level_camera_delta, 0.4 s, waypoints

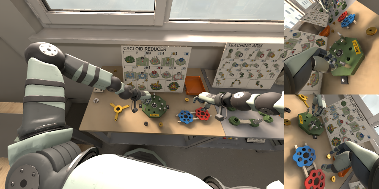R 304 514 271, 0 100 1, -54 -1 84, 26, tips 13 12 105, 12 66 105, 5 36 62, -9 34 56. L 26 583 325, 8 100 1, -88 8 -46, 3, tips 13 -32 104, 20 -49 105, 5 -47 105, -8 -36 47. Base. Head 12 56. Camera 635, 0 83 55, 100 0 0

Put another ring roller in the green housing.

R500500500500500500501t500499500i500500500m500500500r500500500 L500508500500500500497t502490497i498508497m500504498r500500500 B500500500
